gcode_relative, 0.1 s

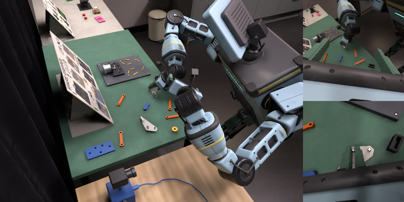R 509 -255 30, 53 -43 -73, -63 -78 1, 7. L 465 87 320, -27 -88 -39, -80 43 -41, 110. Base. Camera 767 759 938, -18 -69 -70, -97 24 1

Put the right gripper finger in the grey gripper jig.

T1 G91 G1 X0.0 Y0.0 Z4.0 A0.0 B0.0 C0.0 S0.0
